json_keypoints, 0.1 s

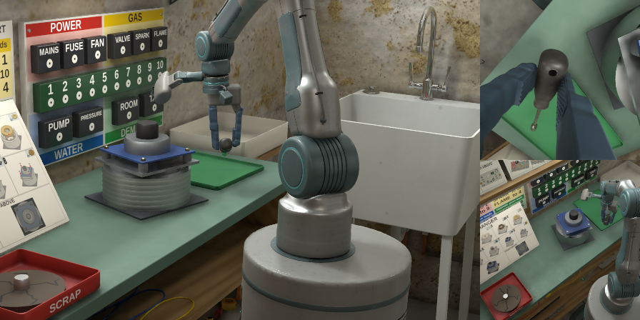R 373 -312 129, -7 -3 -100, 90 42 -7, 31. Base. Camera -357 1470 632, 34 -90 -27, -93 -36 4
{"arm": {"points": [381.2, -308.4, 248.9, 349.7, -322.4, 131.1, 395.9, -300.9, 127.3]}, "base": [0.0, 0.0, 0.000]}

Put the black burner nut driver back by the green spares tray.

{"arm": {"points": [423.9, -321.0, 212.9, 406.7, -346.0, 96.4, 426.6, -344.3, 94.8]}, "base": [0.0, 0.1, 0.000]}
